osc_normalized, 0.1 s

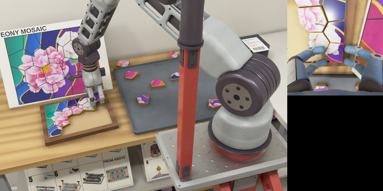R 700 359 23, 1 0 -100, 100 5 1, 44, tips 18 -30 130, 18 30 131, -18 30 131, -18 -30 131. Base. Camera -400 414 903, 76 -17 -63, -25 -97 -4

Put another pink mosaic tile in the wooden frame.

[0.003, -0.002, 0.007, 0.000, 0.000, 0.000, 0.30, 0.000, 0.000, 0.000, 0.000, 0.000, 0.000, 0.000, 0.000, 0.000, 0.000, 0.000, 0.000, 0.000, 0.000, 0.000]
